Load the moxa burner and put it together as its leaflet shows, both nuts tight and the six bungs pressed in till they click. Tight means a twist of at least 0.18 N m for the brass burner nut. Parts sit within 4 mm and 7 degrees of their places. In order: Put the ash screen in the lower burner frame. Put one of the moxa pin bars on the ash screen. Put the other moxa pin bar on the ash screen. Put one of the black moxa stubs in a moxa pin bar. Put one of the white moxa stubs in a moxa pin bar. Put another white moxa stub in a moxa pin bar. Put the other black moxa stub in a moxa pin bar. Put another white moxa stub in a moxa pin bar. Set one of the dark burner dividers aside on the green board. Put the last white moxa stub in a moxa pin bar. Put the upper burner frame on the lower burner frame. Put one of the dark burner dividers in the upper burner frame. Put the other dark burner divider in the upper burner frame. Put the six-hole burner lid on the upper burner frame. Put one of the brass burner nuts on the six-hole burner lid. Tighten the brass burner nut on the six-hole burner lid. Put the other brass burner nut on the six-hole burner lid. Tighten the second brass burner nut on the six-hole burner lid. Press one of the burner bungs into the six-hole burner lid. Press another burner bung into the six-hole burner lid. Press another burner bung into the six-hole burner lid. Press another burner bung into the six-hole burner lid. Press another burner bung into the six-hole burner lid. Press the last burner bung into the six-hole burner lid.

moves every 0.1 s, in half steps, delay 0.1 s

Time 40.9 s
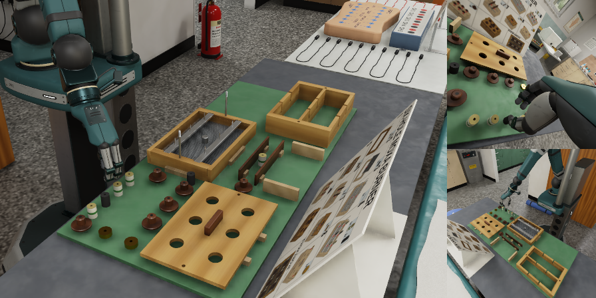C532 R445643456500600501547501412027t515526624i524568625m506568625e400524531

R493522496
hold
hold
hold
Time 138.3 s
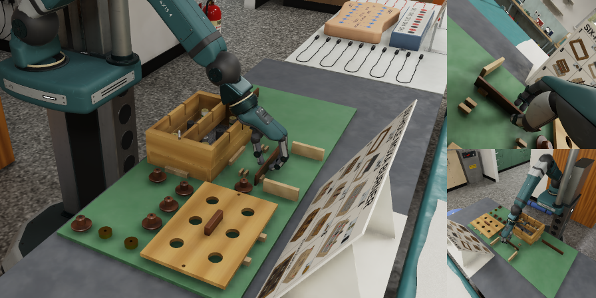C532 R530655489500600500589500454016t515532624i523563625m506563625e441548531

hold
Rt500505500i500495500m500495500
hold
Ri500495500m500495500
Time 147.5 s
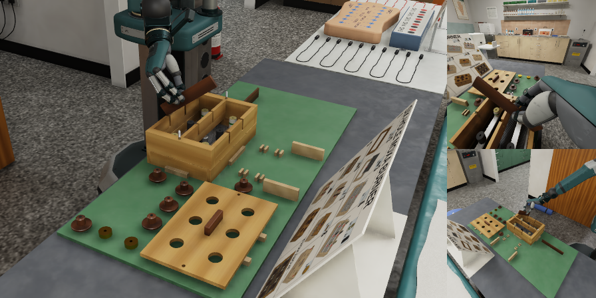C532 R478626510555578469450502413001t515538624i524553626m506554626e449534622

R499506498
R501504504
R501506504
R500508500
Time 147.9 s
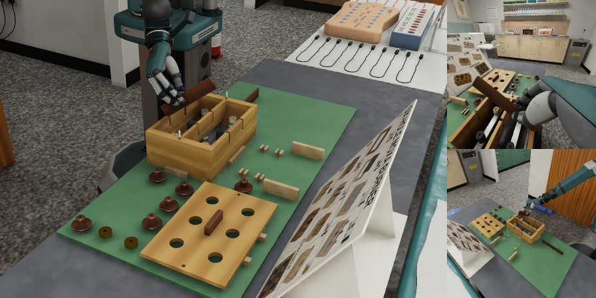C532 R478627510555578469450502413001t515538624i524553626m506554626e449535622

R499508498
R500504500
R500502500
hold
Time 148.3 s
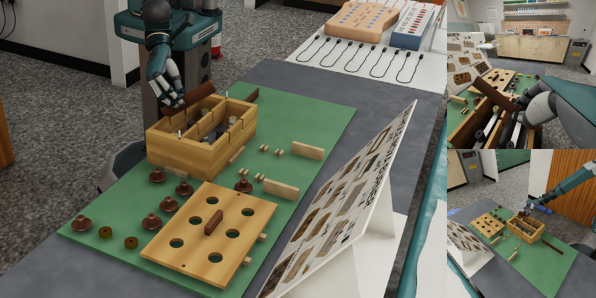C532 R478628510555578470450502413001t515538624i524553626m506554626e449535621

hold
hold
R498516501498500499500
R500530500497502497500
R506530498
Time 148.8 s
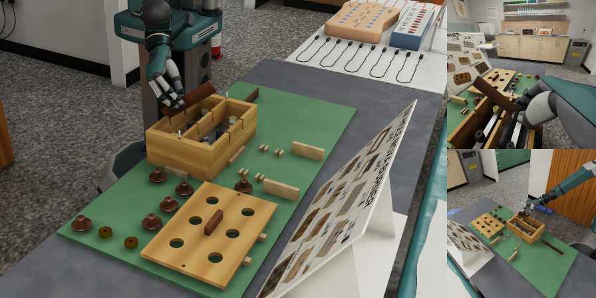C532 R478629510555577469450501414001t515538624i524553626m506554626e449536620

R511522495497500497500
R511518495
R511516495499500496500
R510510497
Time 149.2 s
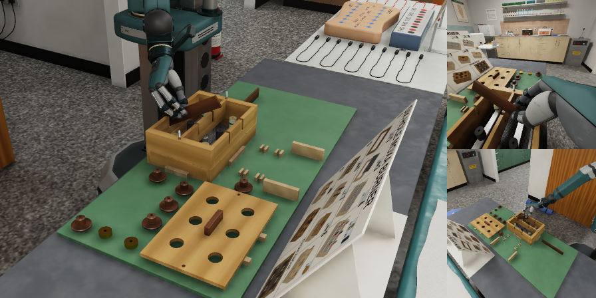C532 R480635509557576467449501414001t516538624i524553626m506554625e450539617

R507508502
R502504501
R500502500
R499502496
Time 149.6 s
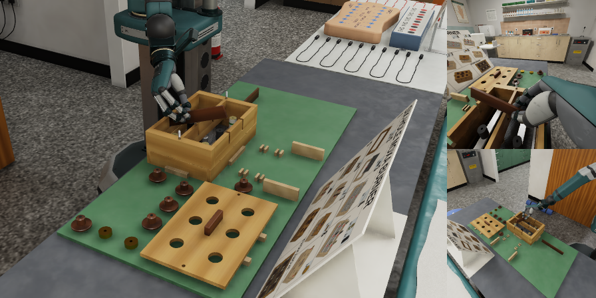C532 R482637509558575467449501414001t516538624i524553626m506554625e451540616

R498502494t500507498
hold
R499502498
R502502501
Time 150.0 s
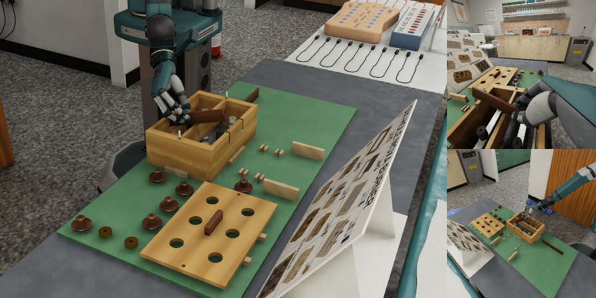C532 R481637508558575467449501414001t516537624i524553626m506554625e451540616

R503504505498500499500
R505504505
R505506503499500498500
R504508501
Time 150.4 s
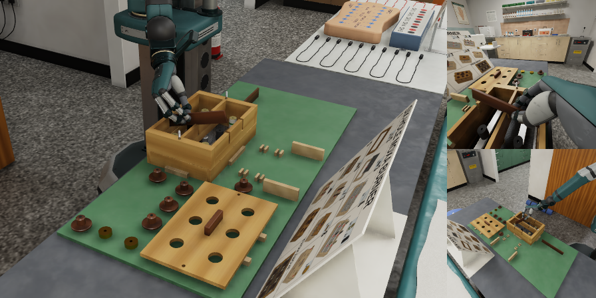C532 R482638508558574466449501414001t516538624i524553626m506554625e451541615

R504510501
hold
R502506501
R501506498
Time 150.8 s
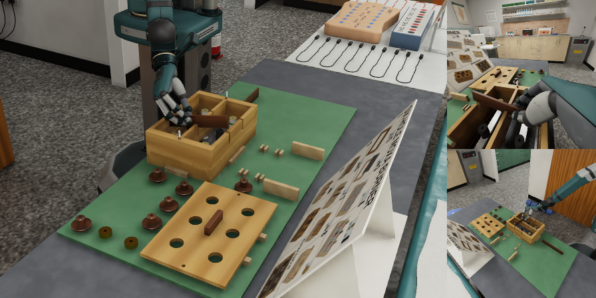C532 R482639508558574466449501414001t516538624i524554626m506555626e451541615

R499504496
R498502494
R497500495500500500500
R499502498
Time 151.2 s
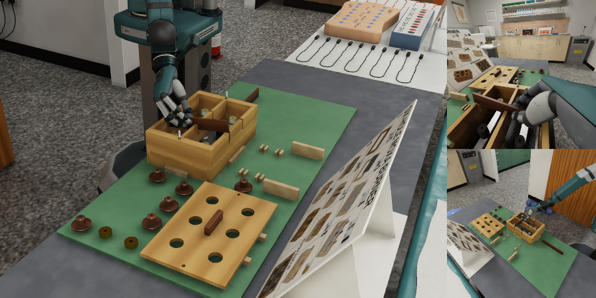C532 R483640507558574467449501414001t516538624i524553626m506554625e451542614

hold
R501502504
R503502505
R503504503
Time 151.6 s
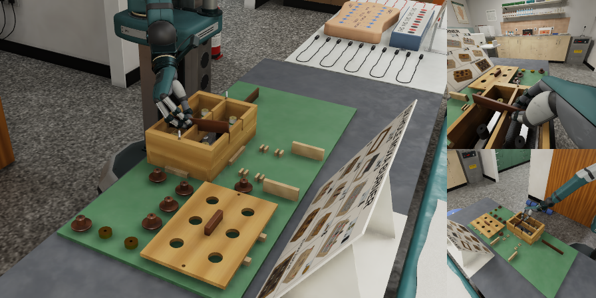C532 R483640507558574467449501414001t515537624i524553626m506554625e451542614

R502504499
hold
R500500500
hold
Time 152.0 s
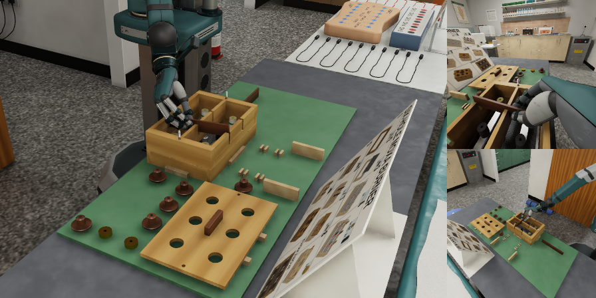C532 R483641508558574467449501414001t515537624i524553626m506554625e452543613

hold
R500504500
R502508499
R502510499
R502510499t500506499i499497499m500498499
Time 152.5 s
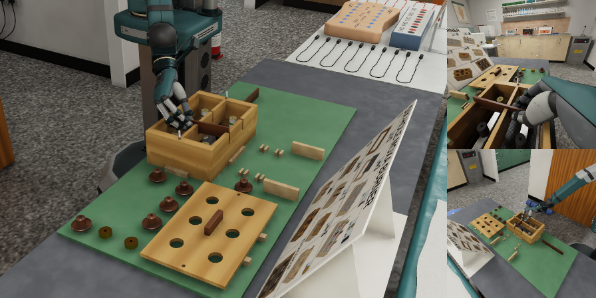C532 R483642508558574467449501414001t515537624i524553626m506554625e452543613

Rt500502500i500499500m500499500
R500502500t500499500i500501500m500501500
Rt500497500i500503500m500503500
Rt500495500i500505500m500505500
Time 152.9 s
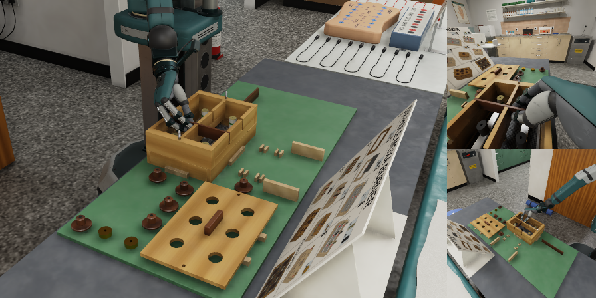C532 R483643507559574467449501414003t515537625i524554626m506555626e452544612

Rt500493500i500509500m500508500
Rt500496500i500507500m500506500
Rt500499500m500503500
hold
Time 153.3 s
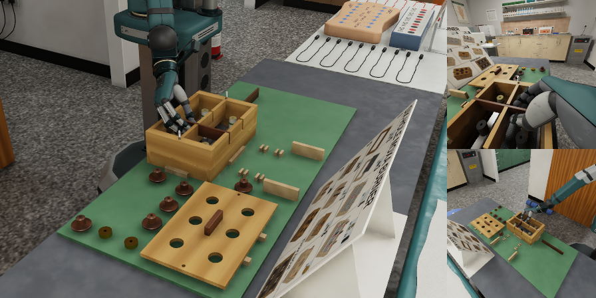C532 R483643507559574467449501414016t515530625i524561626m506562625e452544612

hold
R500494500
R500472500
R501448502
R508436514501496502500
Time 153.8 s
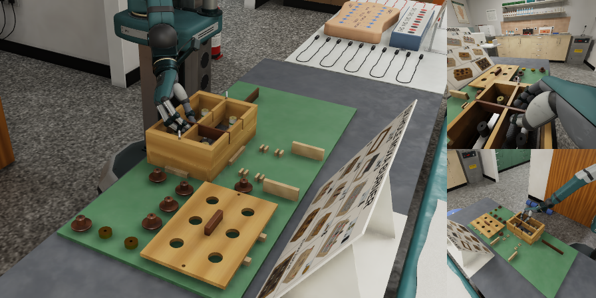C532 R483640507559574467449501414017t515531625i524563626m506562626e452543614

R518436530502492506500
R533456555501484512500
R545480577502476516500
R554492587503472518500
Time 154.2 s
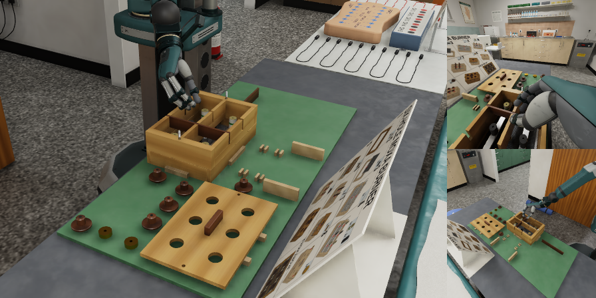C532 R487628514557577471455499411016t515531625i524563626m506562626e451535623

R558498592503470520500
R561500596501468520500
R561498596501468518500
R561498596501466518500
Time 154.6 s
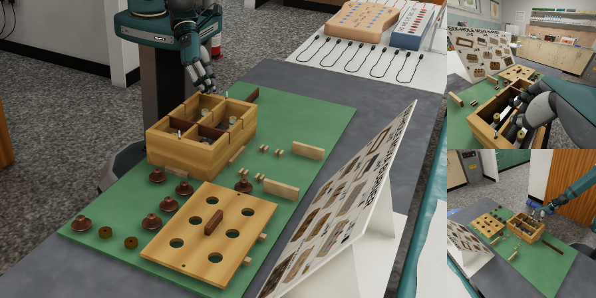C532 R498628534550585483475495403016t515531625i524563626m506562625e453528633

R560500594501466518500
R559500590501466518500
R556500585500468516500
R546500571499472513500
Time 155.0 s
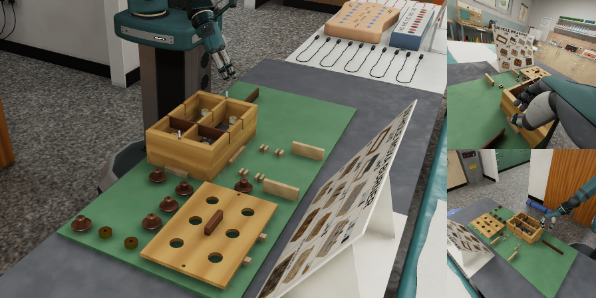C532 R509628554541591494501493400016t515531625i524563626m506562625e455523643

R534500551498480509500
R520500528499490504500
R509500512501496502500
hold
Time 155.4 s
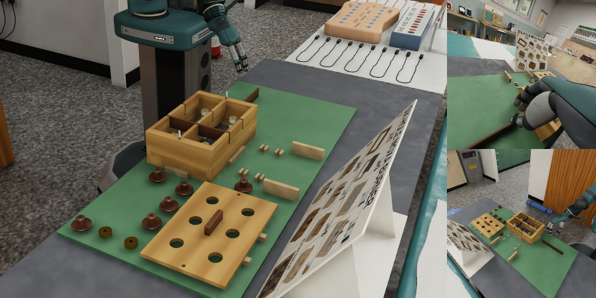C532 R515628565535594498516492402016t515531625i524563626m506562625e455522648

hold
hold
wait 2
R502500501
hold
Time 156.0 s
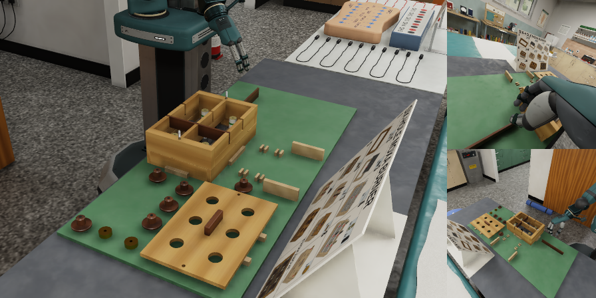C532 R516628565535594499516493402016t515531625i524563626m506562625e455522648

hold
hold
B502500500
B511500500
B524500500
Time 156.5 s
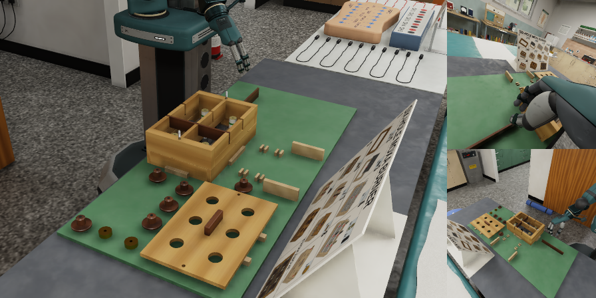C532 R516628565535594499517493402016t515531625i524563626m506562625e455522648

B537500500
B547500500
B555500501
B560500501
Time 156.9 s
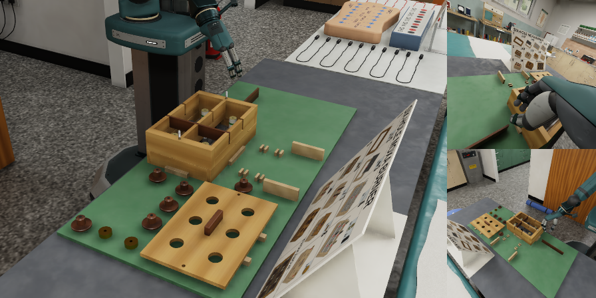C532 R509628552535594499516493402016t515531625i524563626m506562625e449522635

B564500501
B564500501
B562500501
B557500501
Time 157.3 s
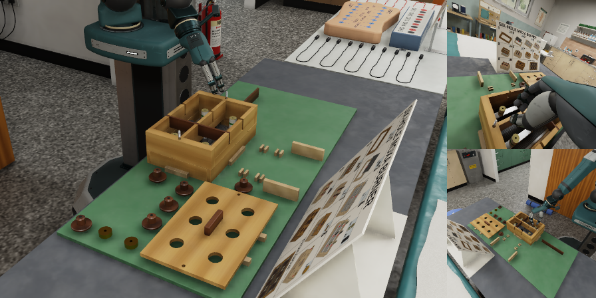C532 R498628528535594499517493402016t515531625i524563626m506562625e437522611

B548500500
R501498502500500500500 B539500500
B528500500
B515500500
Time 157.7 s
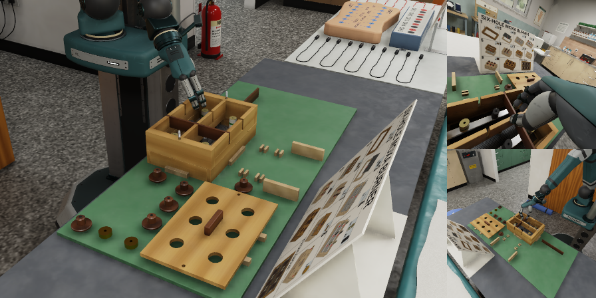C532 R488628509535594499517493402016t515531625i524563626m506562625e427522592

hold
hold
hold
hold
